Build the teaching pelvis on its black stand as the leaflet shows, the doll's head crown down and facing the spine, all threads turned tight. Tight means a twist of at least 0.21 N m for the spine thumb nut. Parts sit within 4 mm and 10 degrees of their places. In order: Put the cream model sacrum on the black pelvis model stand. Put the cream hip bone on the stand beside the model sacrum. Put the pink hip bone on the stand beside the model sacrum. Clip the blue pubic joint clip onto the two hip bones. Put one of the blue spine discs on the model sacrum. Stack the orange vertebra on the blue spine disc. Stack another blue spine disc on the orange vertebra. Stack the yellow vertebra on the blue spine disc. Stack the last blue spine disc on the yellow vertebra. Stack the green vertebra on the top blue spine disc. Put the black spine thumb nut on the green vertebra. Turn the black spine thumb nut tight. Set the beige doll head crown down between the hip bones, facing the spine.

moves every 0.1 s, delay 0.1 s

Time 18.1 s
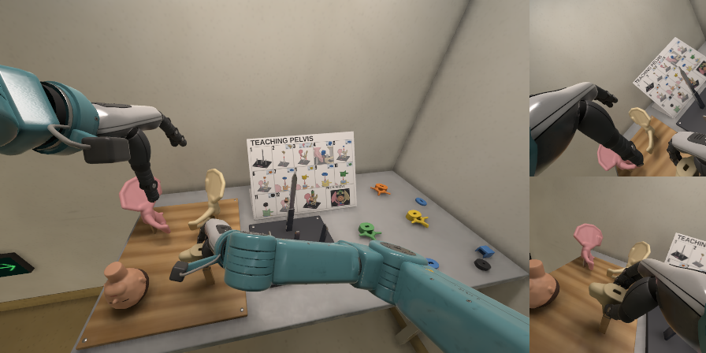C535 R465601315452588504485488598031t515526624i524571625m506573625e560589297 L459543319506595532492532406096t515512623i521394624m504394625e394546274 E490535

R499492503
R500483507
R508475513501500499500
R517470518
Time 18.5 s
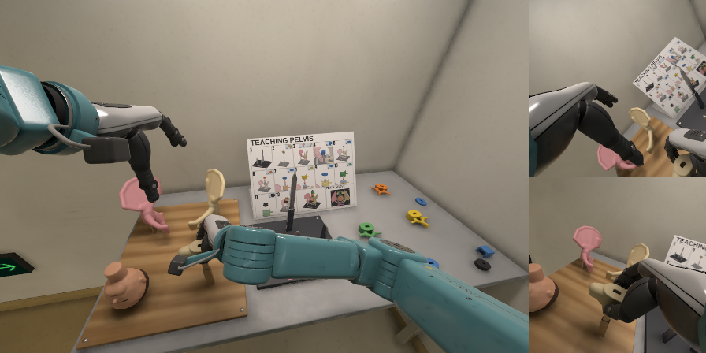C535 R465598316452588504485488598031t515526624i524571625m506573625e560587298 L459543319506595532492532406096t515512623i521394624m504394625e394546274 E490535

R526467523e521478512
R530466525500499499500
R532466526501499499500
R533467526
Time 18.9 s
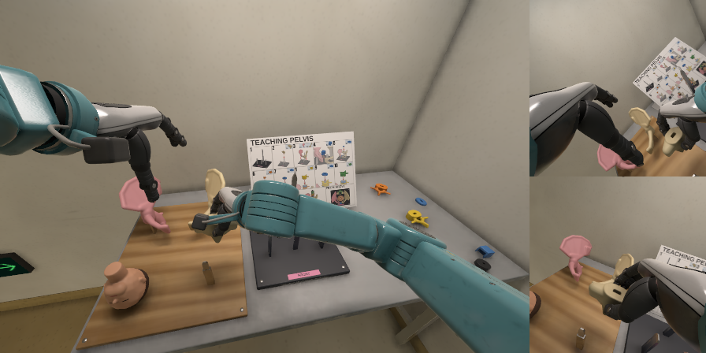C535 R475584326453588504484487598031t515526624i524571625m506572625e567578303 L459543319506595532492532406096t515512623i521394624m504394625e394546274 E490535

R533468526
R534468526501500499500
R534468525
R534469525
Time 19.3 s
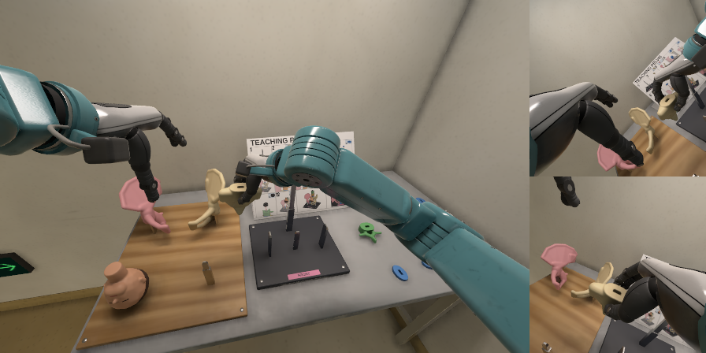C535 R489570337454589505484486598031t515526624i524571625m506572625e578570304 L459543319506595532492532406096t515512623i521394624m504394625e394546274 E490535

R534469526501500499500e522479499
R535470527501499499500t503519494
R535471527
R536474527501500500500
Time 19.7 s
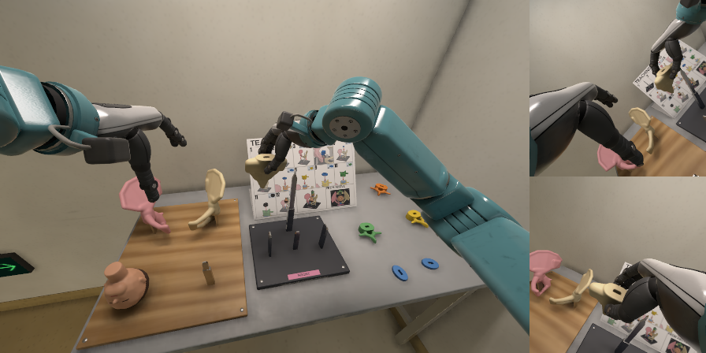C535 R504558348455589505483485597031t515526624i524571625m506573625e587562304 L459543319506595532492532406096t515512623i521394624m504394625e394546274 E490535

R537482528501500499500
R535494527501500499500
R523513517501500499500
R509529506501500499500
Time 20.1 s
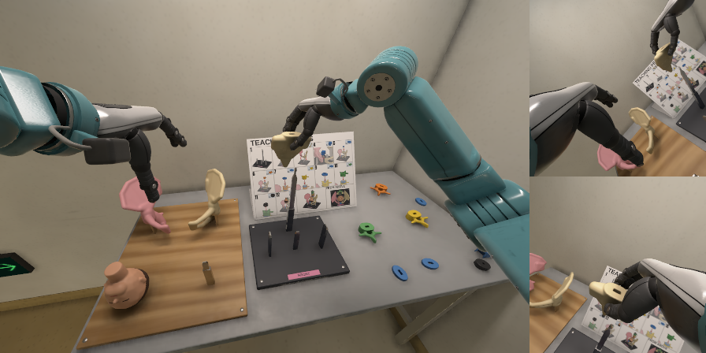C535 R520550359456590506482485597031t516527624i524571625m506573625e593558302 L459543319506595532492532406096t515512623i521394624m504394625e394546274 E490535

R501529501
R500521500
R499510499
R499503500t501518495
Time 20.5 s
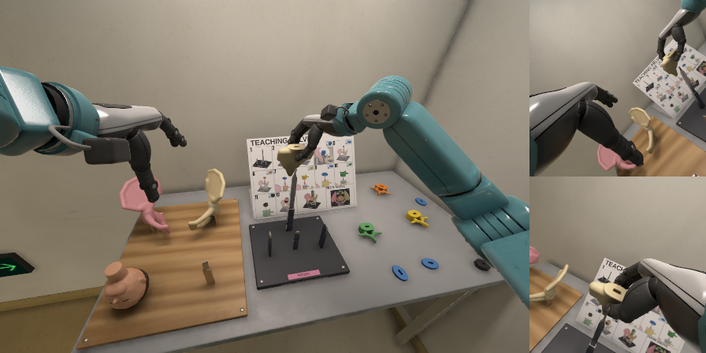C535 R522561361457590507482484597031t516527624i524571625m506573625e596564299 L459543319506595532492532406096t515512623i521394624m504394625e394546274 E490535

R500500500
hold
R500500499
R501504496501502498500
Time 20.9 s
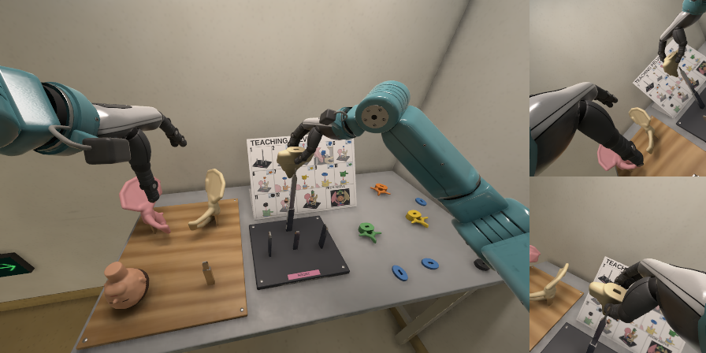C535 R522562361457590507482484597031t516526624i524571625m506573625e596564299 L459543319506595532492532406096t515512623i521394624m504394625e394546274 E490535

R502508492502503496500
R501511493502503497500
R501512496501502498500
R500512498
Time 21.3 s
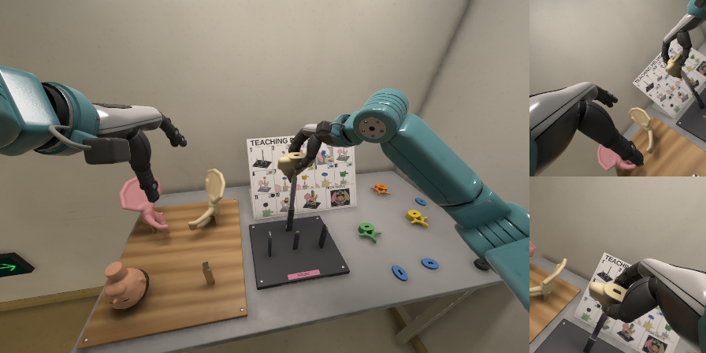C535 R523566359461591510485482597031t516526624i524571625m506573625e598566298 L459543319506595532492532406096t515512623i521394624m504394625e394546274 E490535

R500510499
R500506500
hold
hold
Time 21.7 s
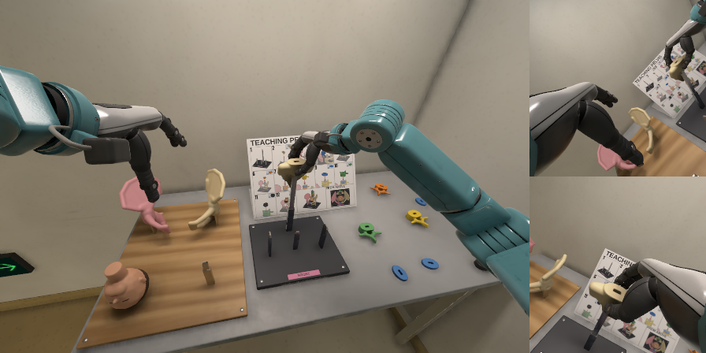C535 R523569358461592510485483597031t516526624i524571625m506573625e599568296 L459543319506595532492532406096t515512623i521394624m504394625e394546274 E490535

hold
R500508500
R500518500
R500527500e506510492
R500531500e507511491
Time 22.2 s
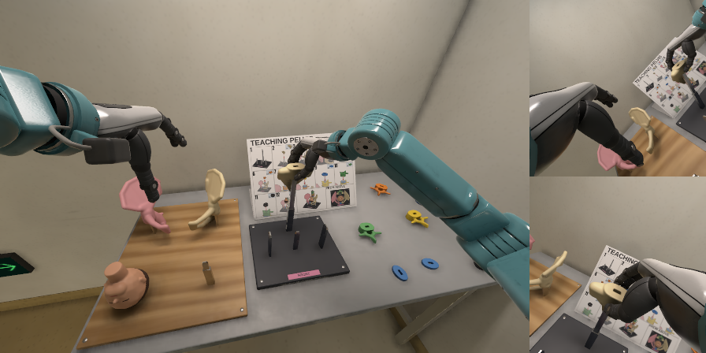C535 R523574358461592510485483597031t516527624i524571625m506573625e599570295 L459543319506595532492532406096t515512623i521394624m504394625e394546274 E490535

R500533499
R500533499
R500533499
R500533499
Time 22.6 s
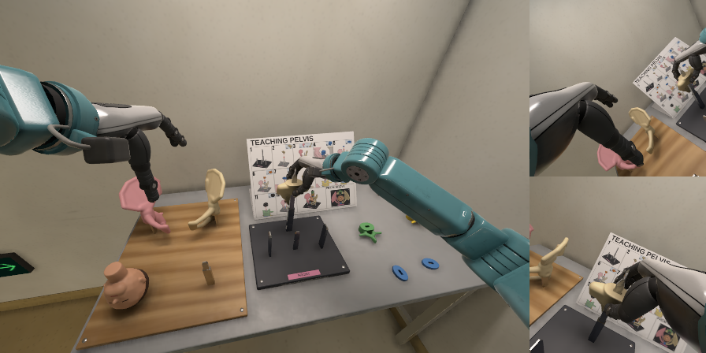C535 R523588358461592510485483597030t516527624i524571625m506573625e601575291 L459543319506595532492532406096t515512623i521394624m504394625e394546274 E490535

R500531500 L500500500
R500529500
R500521499
R500514499
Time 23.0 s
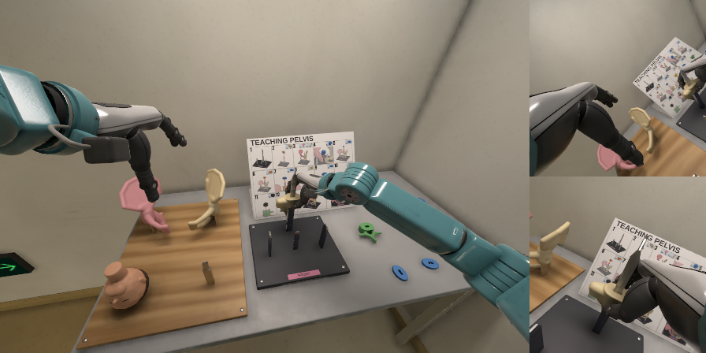C535 R523601358461592510485483597030t516527624i524571625m506573625e602580287 L459543319506595532492532406096t515512623i521394624m504394625e394546274 E490535

R500507500
hold
hold
hold
Rt500509498i499495499m500494498
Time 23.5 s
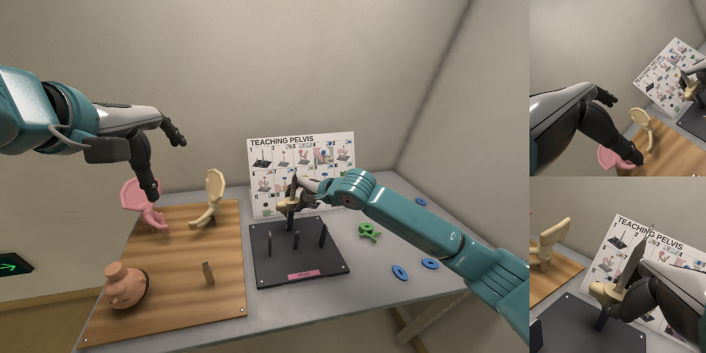C535 R523603358461592511485482597030t516527624i524571625m506573625e602582286 L459543319506595532492532406096t515512623i521394624m504394625e394546274 E490535

Rt499500500i500499500m500499500
Rt500499500i500501500m500501500
Rt500498500i500502500m500502500
Rt500498500i500502500m500503500
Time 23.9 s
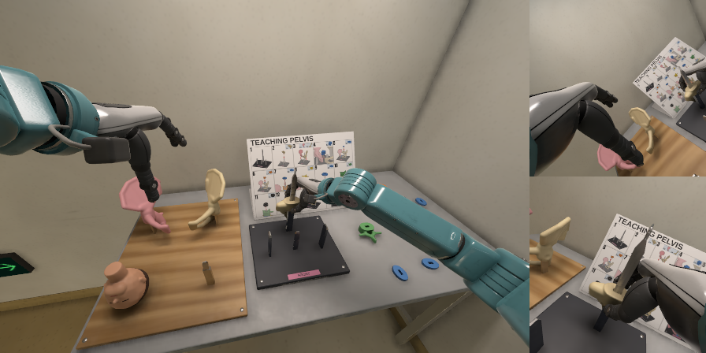C535 R523603358461592510485483597033t516525624i524573625m506573625e602582286 L459543319506595532492532406096t515512623i521394624m504394625e394546274 E490535

Rt500497500i500503500m500503500
R500500500t500490500i499508500m500508500
Ri499508500m501506500
Ri500504500m501503500
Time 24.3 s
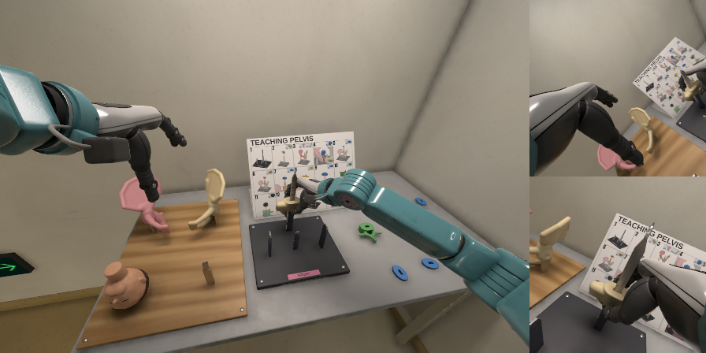C535 R523604358461592510485483597045t515519624i524579625m506579625e602582286 L459543319506595532492532406096t515512623i521394624m504394625e394546274 E490535

hold
R502495500t500498501i500499500 L497502500500502501500e494499495
R505487499 L490506499500505503500e485501487
R506476499499502500500 L481511498499509505500e477507479
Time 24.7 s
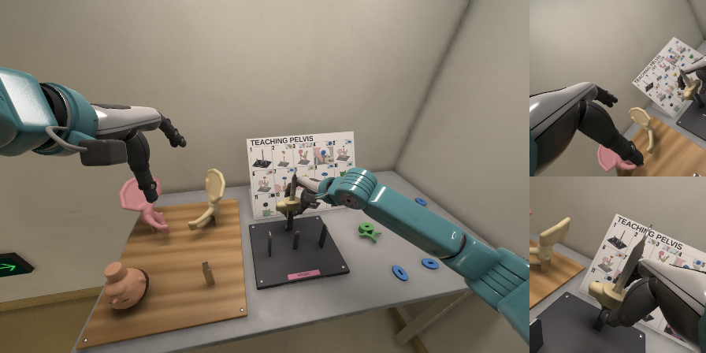C535 R523602358461592510485483597052t515514624i524581625m507581625e602582286 L458544319505595532489532406096t515512623i521394624m504394625e393546273 E490535

R506464500496506501500 L473516498499513507500
R505455500494510502500 L469519498500516508500
R504450500492514503500 L467520497500517508500
R503449500491516503500e486475521 L467520497500517508500
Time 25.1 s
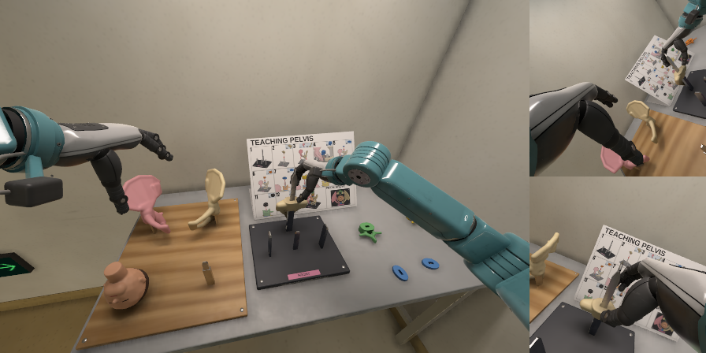C535 R526586358460591509496489599052t515513625i524581625m507581625e602576290 L447551318501595531467529410096t515512623i521394624m504394625e382551262 E490535

R501450500491516504500e484473522 L467519497501517508500
R499456500491516505500 L472516497501514507500
R495464501491516505500 L480513498501510506500
R489473503492516506500 L489507500501506504500
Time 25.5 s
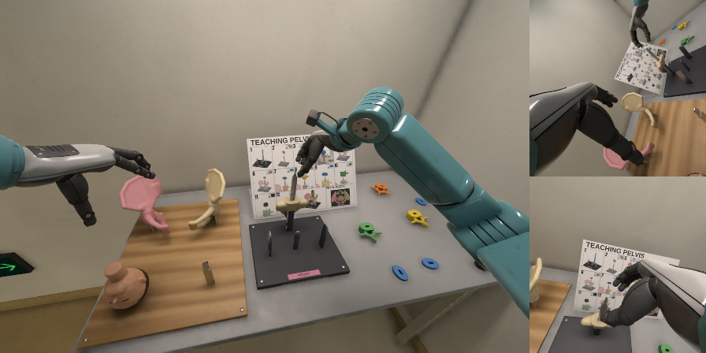C535 R526566358456589507520503598052t515513625i524581625m507581625e595566299 L434558317498595532445526420096t515512623i521394624m504394625e373555246 E490535

R484483503493516506500 L495503500
R479492504493516507500
R475500505494516507500
R470507505494516508500
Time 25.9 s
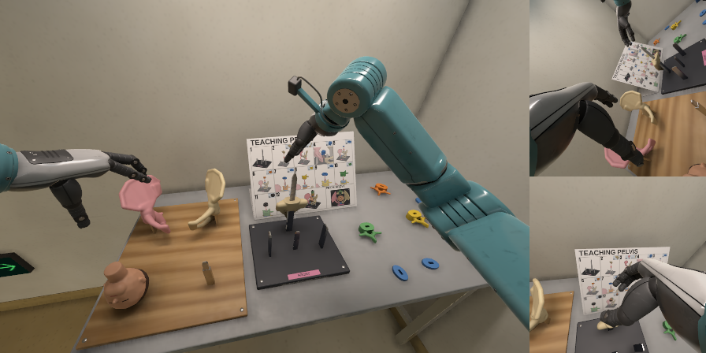C535 R518559359449585509542516589052t515513625i524581625m507581625e584561305 L432559317497594533442525422096t515512623i521394624m504394625e371555242 E490535

R467513506495516508500
R464520506496515508500
R461525507497515509500
R458529507497516510500e466513499
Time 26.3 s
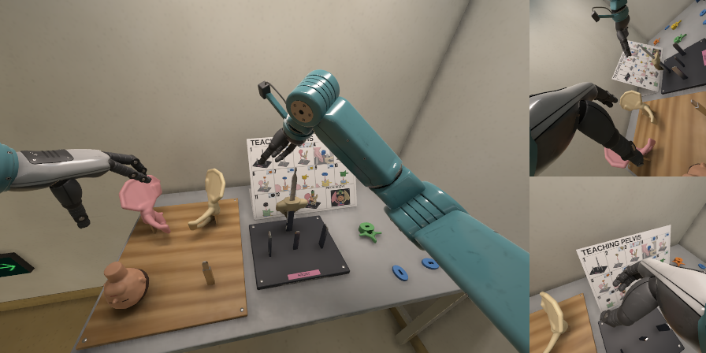C535 R505564362442581514557527578052t515513625i524581625m507581625e570563308 L432560317497594533442525422096t515512623i521394624m504394625e371555242 E490535

R457531507497516510500e469508498
R456532507498516510500e473501499
R457532507499516510500e472500498
R459530507500515509500e468505495
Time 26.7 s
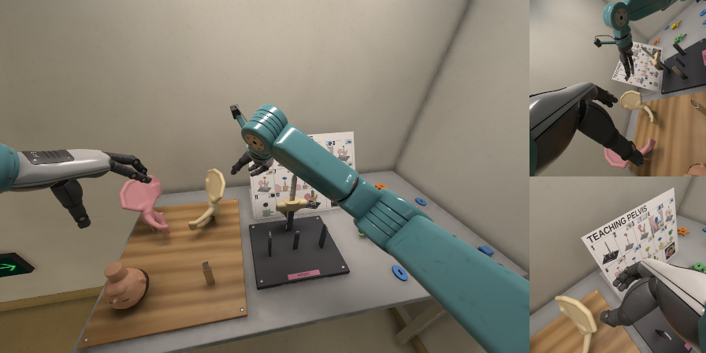C535 R484579366436571527570541559052t515513625i524581625m507581625e557566308 L432560317497594533442525422096t515512623i521394624m504394625e371555242 E490535

R463528506501513508500e466507493
R470523506501510506500
R480516506500506504500
R490510505
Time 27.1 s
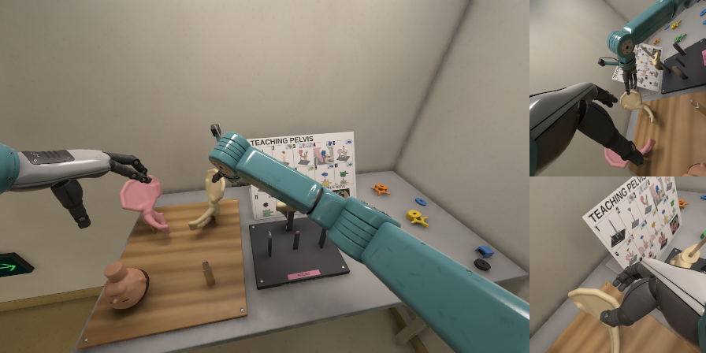C535 R471589369434565538574547547052t515513625i524581625m507581625e543568305 L432560317497594533442525422096t515512623i521394624m504394625e371555242 E490535

R496504503
hold
hold
hold
R497504502t500505500i500494500m500494500
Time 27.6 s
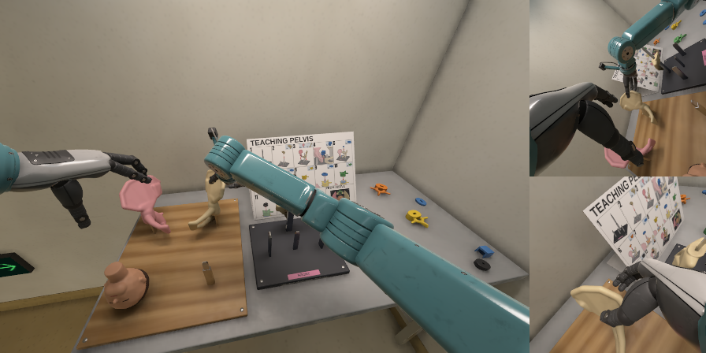C535 R468591371434564539574548546052t515513625i524581625m507581625e540569304 L432560317497594533442525422096t515512623i521394624m504394625e371555242 E490535

R492508504t500511500i500489500m500488500e493495500
R488511505t500512500i500488500m500488500e491490501
R487511507t500503499i500498500m500498499e487489500
R489510507t500509498i499495499m500495498e487491498
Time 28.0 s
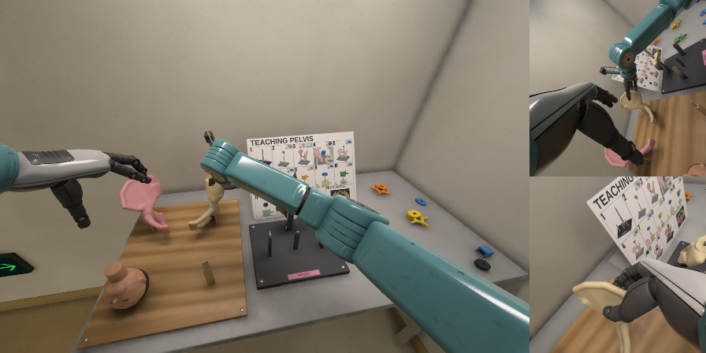C535 R464595372434564539575548546031t515523625i524570625m507569626e538566304 L432560317497594533442525422096t515512623i521394624m504394625e371555242 E490535

R492507504t500503500i500497500m500498500e490494498
R497503502t500506499i500495500m500496500e495498500
Rt501512497i500493499m499494499e500499501
Rt500501500i500499500m500499500
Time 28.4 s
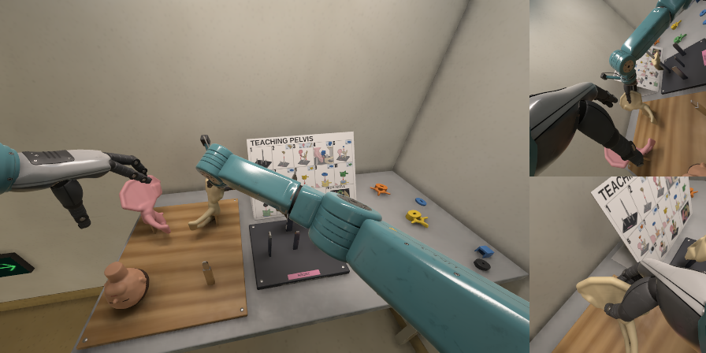C535 R461597374434564539574548546023t516529624i524566625m507567625e534564304 L432560317497594533442525422096t515512623i521394624m504394625e371555242 E490535

R500500500500501500500t499496501i500502500m500501501
hold
R500500500
Rt500502500i500498500m500497500
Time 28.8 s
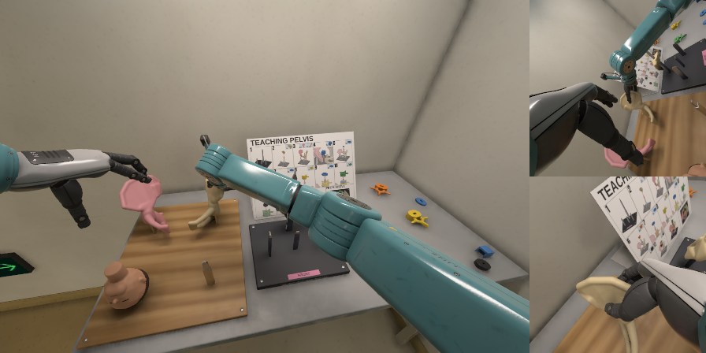C535 R462597374434564540575548545024t515527624i524567625m506566625e534564304 L432560317497594533442525422096t515512623i521394624m504394625e371555242 E490535

Rt500505500i500496500m500495500
Rm500495500
Rt500504500i500496500m500495500
Rt500503500i500496500m500495500
Rt500503500i500496500m500495500
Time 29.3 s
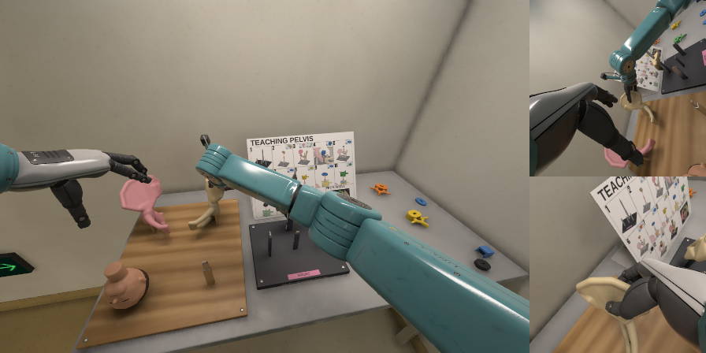C535 R462597374434564540575548545015t515532624i524563625m506561626e534563304 L432560317497594533442525422096t515512623i521394624m504394625e371555242 E490535

Rt500503500i500496500m500500499
Rt500504500i500496500m500501499
Rt500499500i500496500
Rt500503499i500498499m500497499
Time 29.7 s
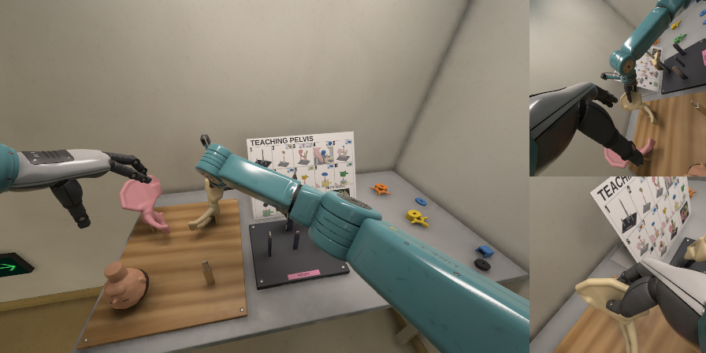C535 R462597374434564540575548545010t515535624i524558625m506560625e534564304 L432560317497594533442525422096t515512623i521394624m504394625e371555242 E490535

Rt501512496i499495498m500493498
Rt502520492i498492496m499490496
R500499500t502521492i498491496m499490496
R500492500i498490496
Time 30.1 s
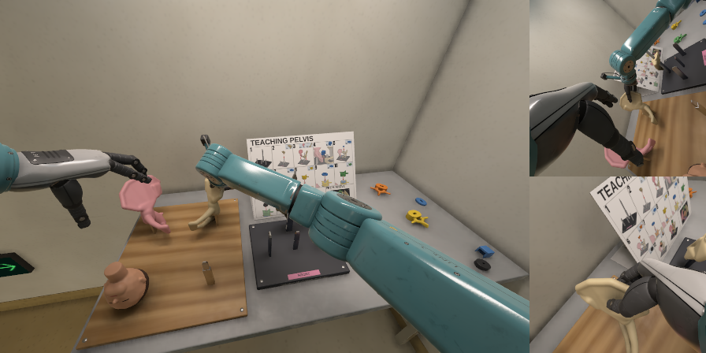C535 R462597374434564540575548545007t515536624i524557625m507558625e534564304 L432560317497594533442525422096t515512623i521394624m504394625e371555242 E490535

R500483500e502485504
R499475500m499490495e503478506
R500471500e503476506
R500476500e502479504
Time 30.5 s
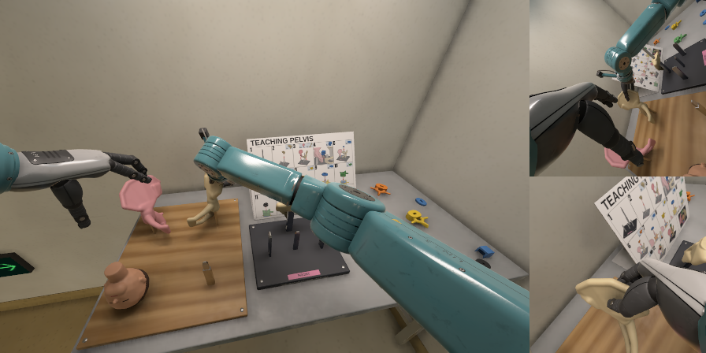C535 R462591374435564540575548545006t515537624i524557625m506558625e534558305 L432560317497594533442525422096t515512623i521394624m504394625e371555242 E490535

R501482500e502482503
R501490500
hold
hold
